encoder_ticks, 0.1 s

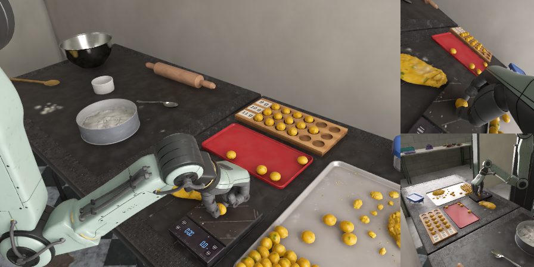R joints 60 -11 136 27 -97 -38, 336 -234 49, 0 0 -100, 98 -21 0, 4, tips 26 41 149, 27 76 150, 8 52 90, -13 48 80. Torso joints 538. Base. Camera -130 -488 614, 70 44 -56, 49 -87 -7
2730,1924,3590,2354,944,1615,4,26,41,149,27,76,150,8,52,90,-13,48,80,538,0,0,2048

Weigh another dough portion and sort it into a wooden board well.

2728,1924,3590,2352,944,1616,2,27,42,149,27,74,150,8,53,90,-13,48,80,538,0,0,2048
